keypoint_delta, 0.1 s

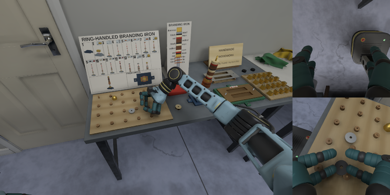R -14 495 414, -66 71 -24, -48 -15 87, 13, tips 19 -15 108, 19 14 107, -19 17 109, -19 -17 109. L -402 514 37, 0 100 0, 98 0 21, 112, tips 19 66 131, 19 -66 131, -19 -66 131, -19 66 131. Base. Head -12 45. Camera 1302, 0 71 71, 100 0 0

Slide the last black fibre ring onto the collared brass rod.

R499494498496498506502500495t500502499i500496499m500494497r500506497 L500500500500500500500500500 B500500500
